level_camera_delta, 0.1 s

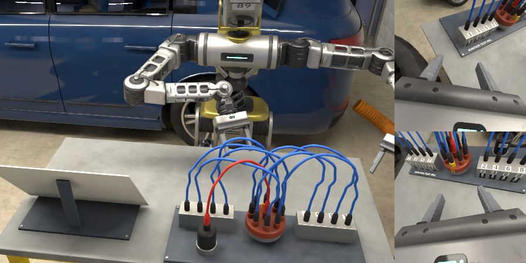R 133 793 1031, 24 64 -73, -95 1 -30, 70. L 575 807 916, -53 67 -52, -69 1 72, 70. Base. Camera 970, 0 57 82, 100 0 0

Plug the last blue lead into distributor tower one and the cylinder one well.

R494500511500500500500 L510500508500500500500 B500500500
